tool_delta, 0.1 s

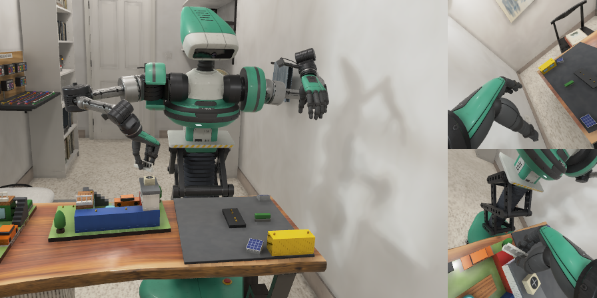R -253 400 1261, -1 100 1, 63 0 77, 7, tips 15 34 124, 25 56 126, 6 57 126, -10 42 56, -22 42 51. L 308 211 1375, -1 100 0, -18 0 98, 96, tips 15 12 123, 21 -106 124, 4 -106 125, -13 -107 122, -28 -104 102. Base. Camera 1336, 1 25 97, 100 -5 0

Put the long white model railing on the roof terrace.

R524456505500500520493t501512497i498493498m501494498r499500501l501499501 L500500500 B500500500
